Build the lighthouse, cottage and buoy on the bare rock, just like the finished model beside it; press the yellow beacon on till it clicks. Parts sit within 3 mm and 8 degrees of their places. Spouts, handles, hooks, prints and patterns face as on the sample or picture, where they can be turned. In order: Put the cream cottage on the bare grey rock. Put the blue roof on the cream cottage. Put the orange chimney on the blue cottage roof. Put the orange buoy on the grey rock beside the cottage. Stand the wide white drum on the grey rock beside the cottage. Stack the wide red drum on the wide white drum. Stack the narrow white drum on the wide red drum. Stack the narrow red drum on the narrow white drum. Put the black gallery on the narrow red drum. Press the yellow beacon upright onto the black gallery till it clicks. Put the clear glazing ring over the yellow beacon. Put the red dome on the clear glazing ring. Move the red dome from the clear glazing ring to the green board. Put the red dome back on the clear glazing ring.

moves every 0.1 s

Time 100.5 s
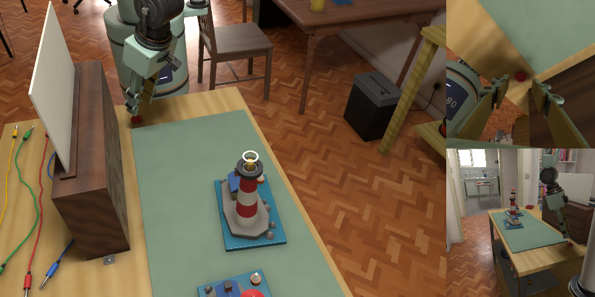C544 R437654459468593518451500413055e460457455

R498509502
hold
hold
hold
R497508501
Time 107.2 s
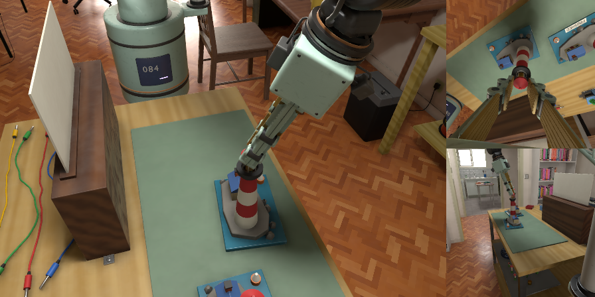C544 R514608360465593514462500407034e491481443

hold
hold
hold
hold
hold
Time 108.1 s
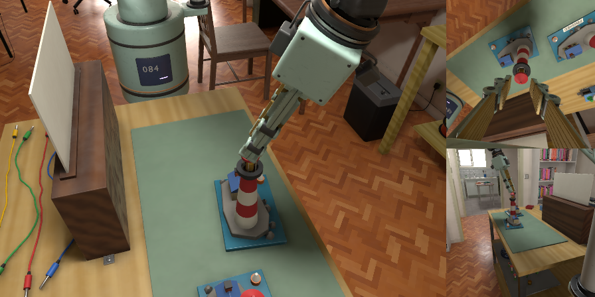C544 R515600360466593514462500407046e491479444

R521460495
R524462494
R523467494
R519474495
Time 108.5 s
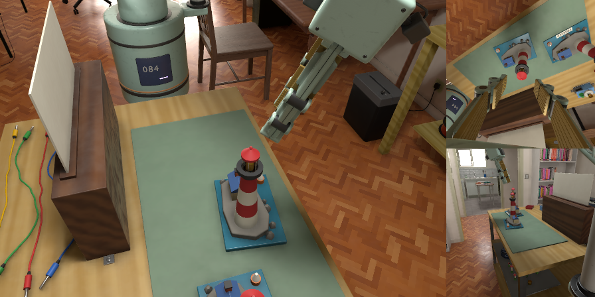C544 R524584357466593514462500407066e494481445

R513481497
R509487498
R505493499
R502498500
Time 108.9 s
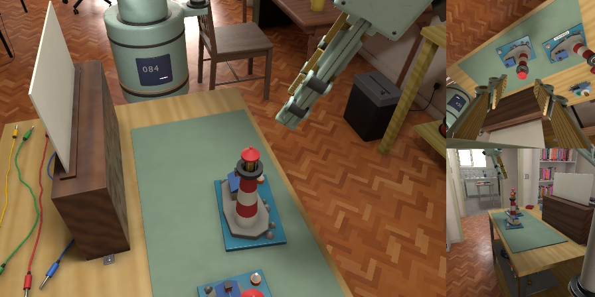C544 R528578356465593514462500407066e496483444

hold
hold
R494506502499500498500
R487512504498500495500
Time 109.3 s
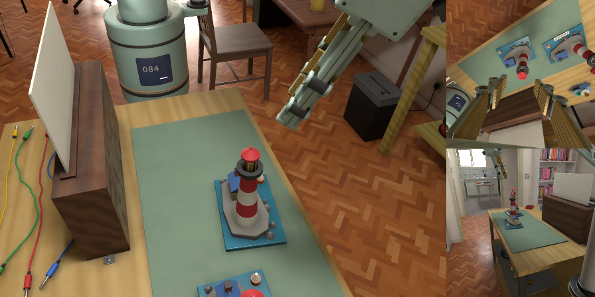C544 R528579357466593514462500407066e496482445

R480516506496500490500
R479519506494500485489
R477519506493500483500
R478519506493500483500
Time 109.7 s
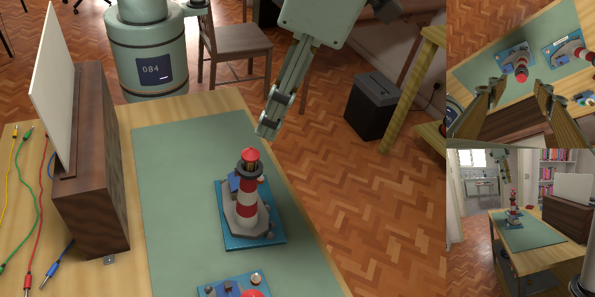C544 R519587359482598507463500407066e483467452

R481519505494500485500
R483516505495500488500
R489514503497500492500
R494513502
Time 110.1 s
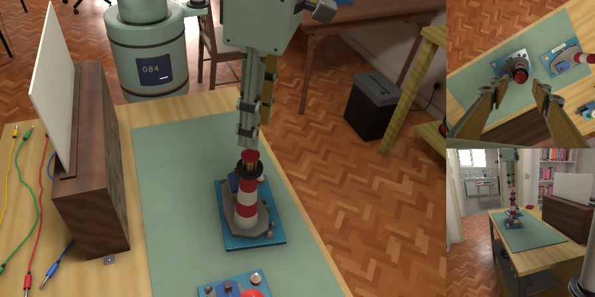C544 R512594361499600500463500407055e471458458

R498509500500500499500
hold
hold
hold
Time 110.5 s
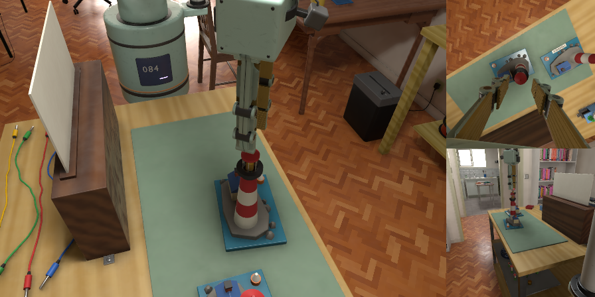C544 R512597361500600500463500407055e470458458

hold
hold
R500509500
R500517500
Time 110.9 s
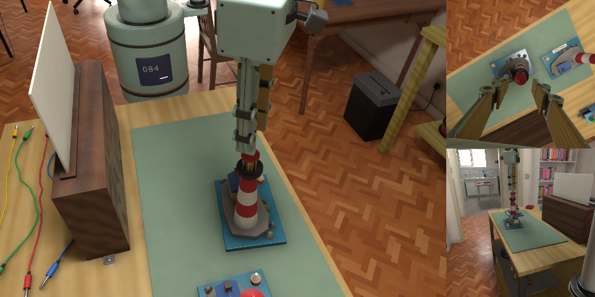C544 R512599361500600500463500407055e471458457

R500524500
R500523500
R500519500
R500513500
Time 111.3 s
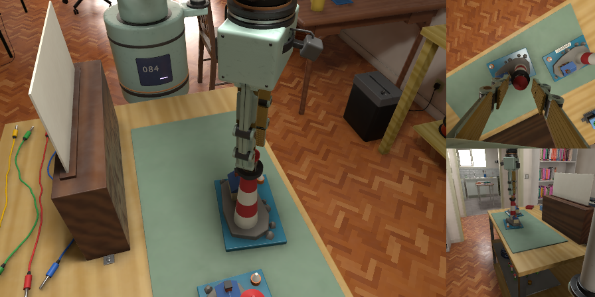C544 R512608361500600500463500407055e472461454

R500506501
R500502500
hold
R500500500500500501476
hold
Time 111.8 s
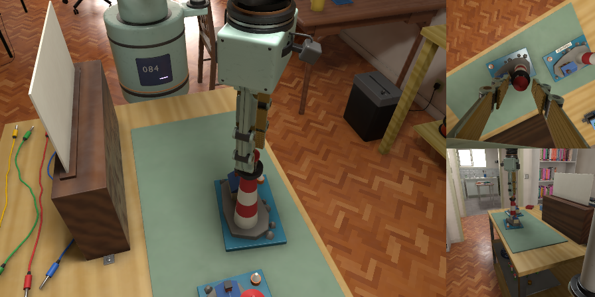C544 R512609361500600500463500407055e472462453

R500500500500500500500
hold
hold
hold
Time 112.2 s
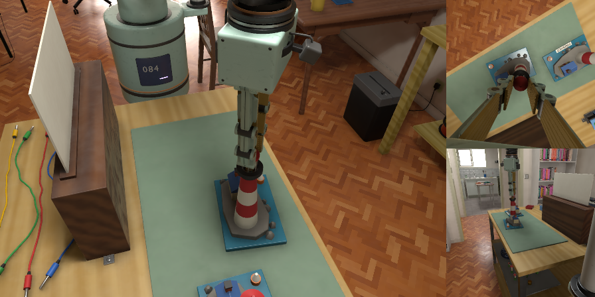C544 R512609361500600500463500407034e472462453

hold
R500500500500500500497
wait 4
R500495500
R500489500
R496483501
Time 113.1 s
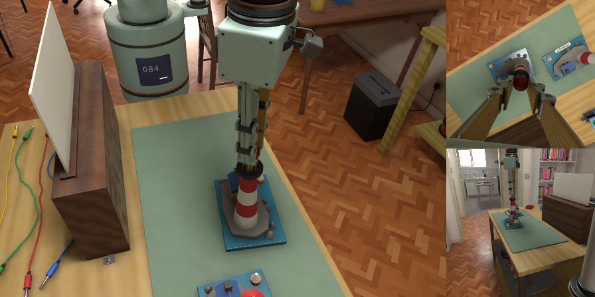C544 R512606361500600500463500407034e472461454

R489483503
R473489507
R459498511
R452511512
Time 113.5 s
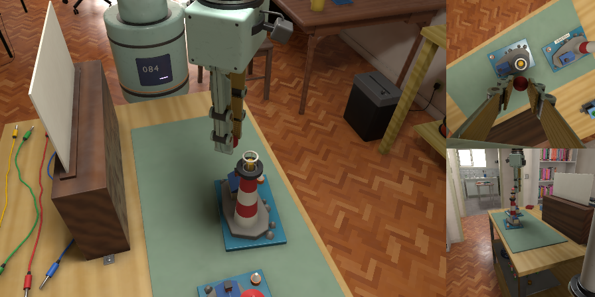C544 R499603364500600499463500407034e466456458

R454520512
R463534510
R472544507
R481552505
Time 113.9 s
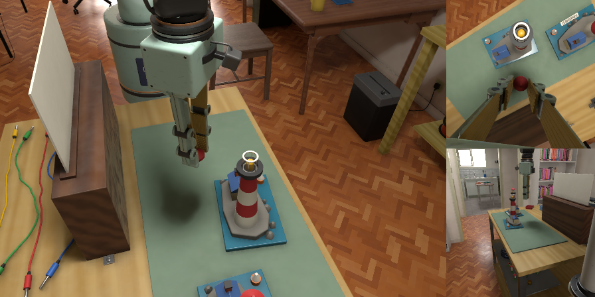C544 R484618368501600500463500407034e459456456

R487554503
R492554502
R494555502
R497554502
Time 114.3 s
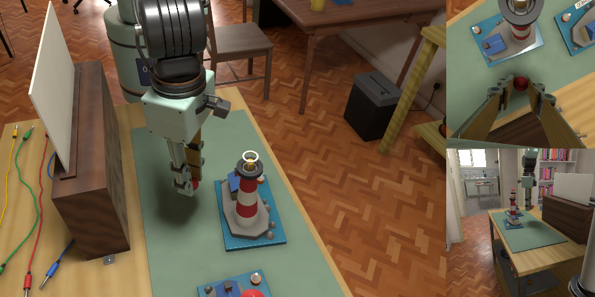C544 R481641369500600501463501407034e460466444

R498551501
R500544500
R500536500
R500526500
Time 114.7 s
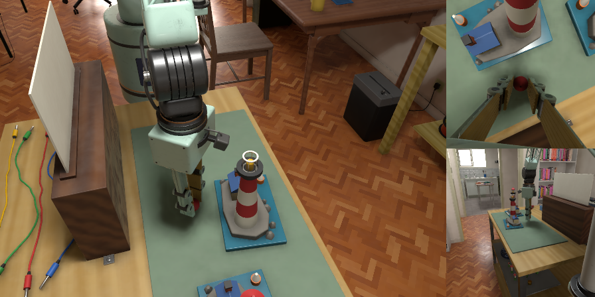C544 R481659369500600501463501407034e462477435

R500518500
R500509500
hold
hold
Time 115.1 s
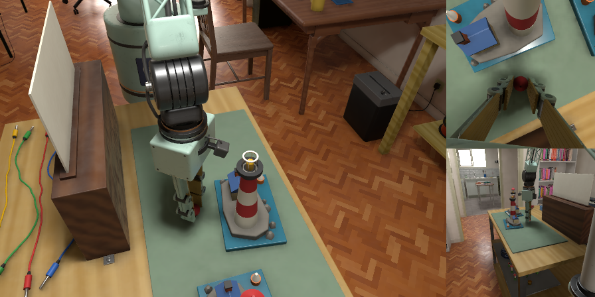C544 R481663369500600500463500407034e463480432

hold
R500501500
R500503500
R500505500
R500506500
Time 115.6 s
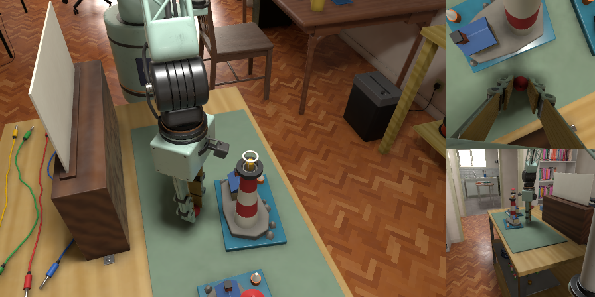C544 R481664369500600500463500407034e463481432

R500506500
R500506500
R500504500
R500502500
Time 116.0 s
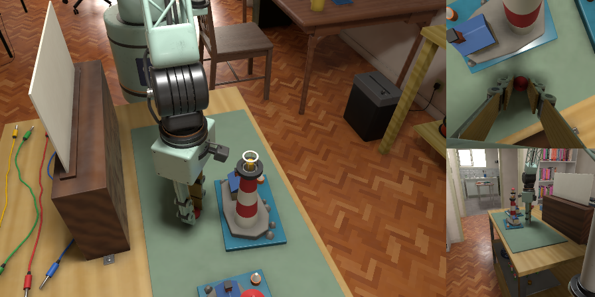C544 R481666369500600500463500407034e464482431

hold
hold
R500500500
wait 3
R500500500500500500517
hold
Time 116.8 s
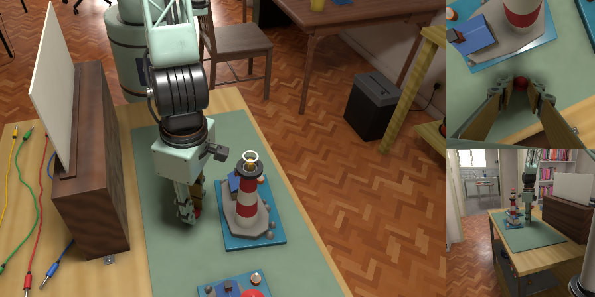C544 R481666369500600500463500407038e464482431

hold
hold
hold
hold
R500490500
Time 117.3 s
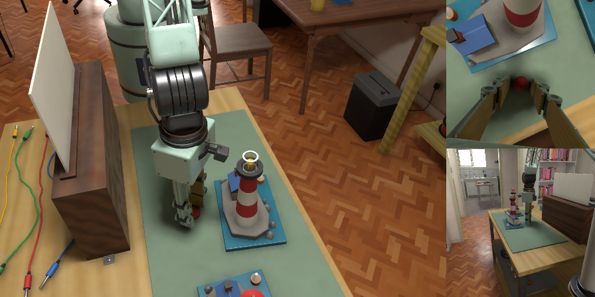C544 R481666369500600500463500407051e464482431

R500479500
R501464500
R502456500500501500500
R504449499500503500500
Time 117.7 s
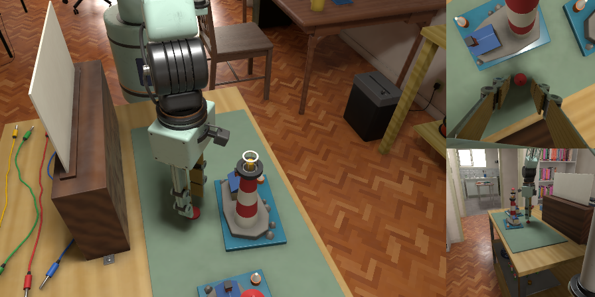C544 R481653369500600499462499407051e462473438

R506447498501504500500
R510448497501504500500
R513448496501504500500
R517449495501504500500
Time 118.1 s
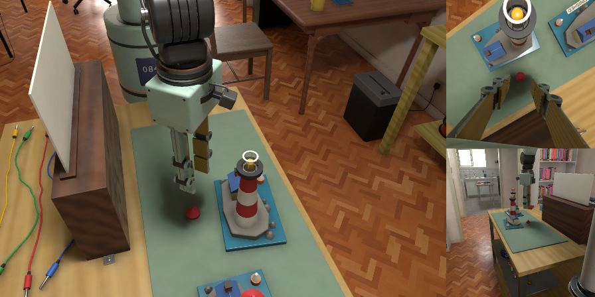C544 R485631368500600499457499410051e461462449

R522452493501503500500
R528455493501503500500
R533458492501504500500
R536463490501504500500
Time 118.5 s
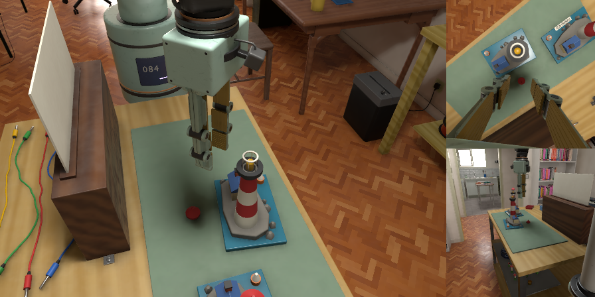C544 R496611366500600499452499412051e464457456

R537468490501503500500
R534477491501503500500
R529486492
R519500494
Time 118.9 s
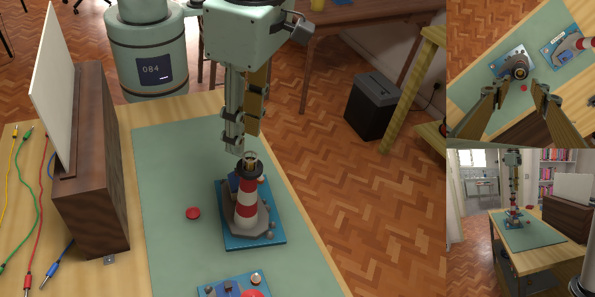C544 R510600362499600500449500414051e470458457

R510509497
R503510498
hold
R499500500499500499500
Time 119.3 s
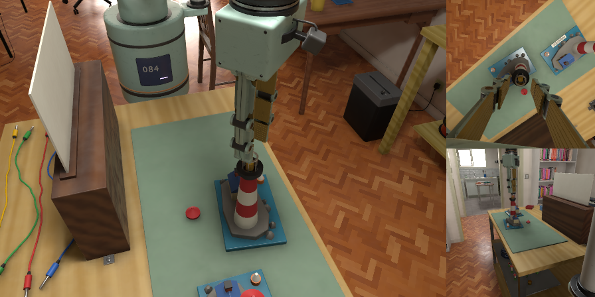C544 R512603361499600501449500414051e472460455

hold
hold
R501506500
R501513500
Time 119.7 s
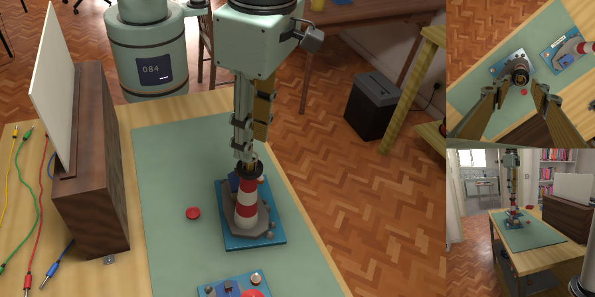C544 R512603361500600500449500414051e472460455

R500518500
R500518500
R500515500
R500511500
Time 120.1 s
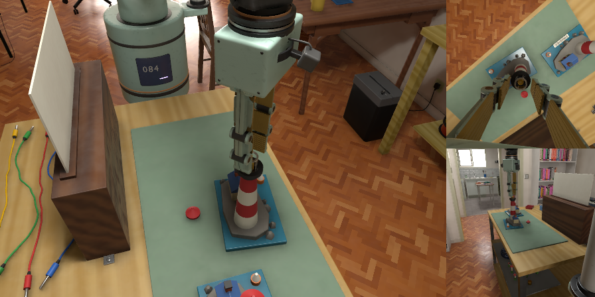C544 R512611361500600500449500414051e473463453

R499505500
R500501500
hold
R500500500500500500476
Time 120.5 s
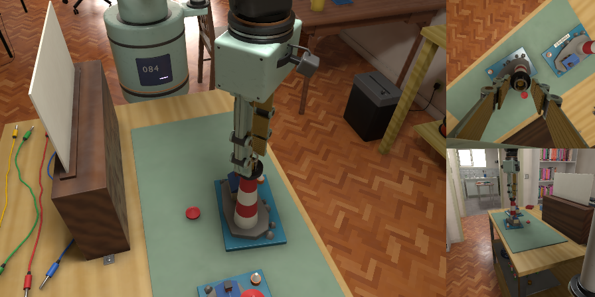C544 R512612361500600500449500414051e473463452

hold
R500500500
hold
hold
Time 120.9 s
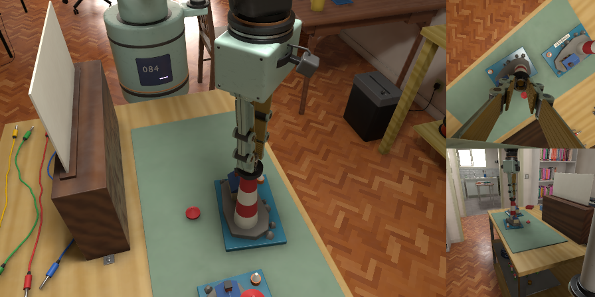C544 R512612361500600500449500414028e473463452

R500500500500500500497
hold
hold
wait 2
R500499500500493500500
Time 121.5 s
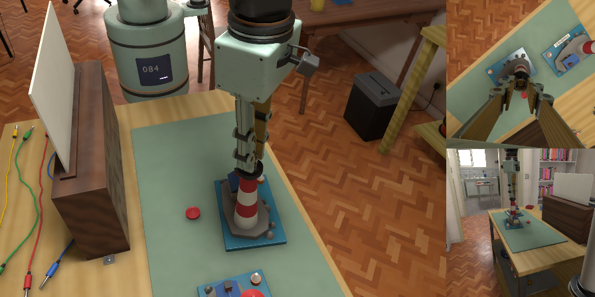C544 R512612361500600500450500414028e473463452

R500499500500485500500
R500499500500481500500
R500500500500481500500
R500500500500482500500
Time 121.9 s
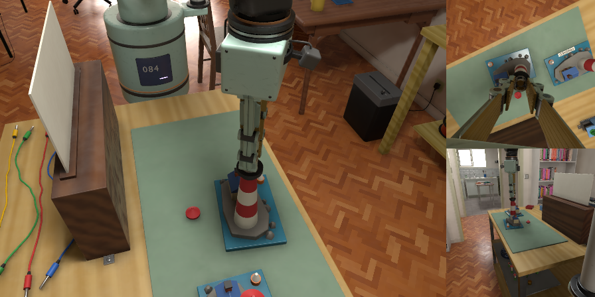C544 R512612361500600500474500403028e473463452

R500500500500483500500
R500501500500489500500
R500501500500495500500
hold
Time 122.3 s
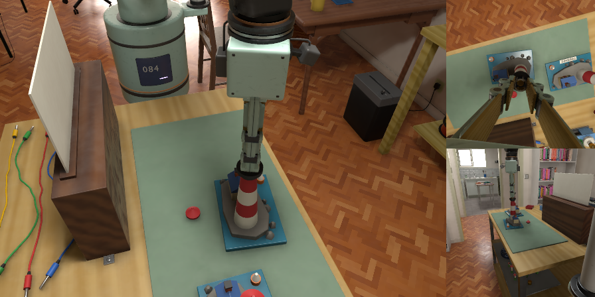C544 R512612361500600500488500401028e473463452

hold
hold
R500500500500500500512
hold
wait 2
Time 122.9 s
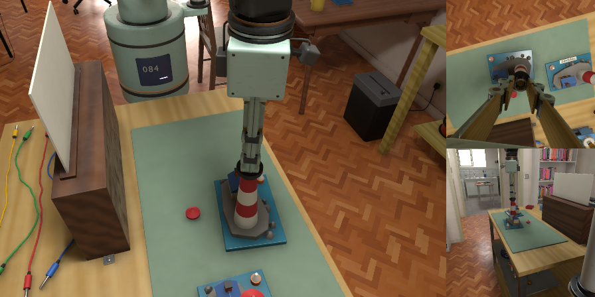C544 R512612361500600500488500401037e473463452

hold
hold
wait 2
R500491500
R498481501
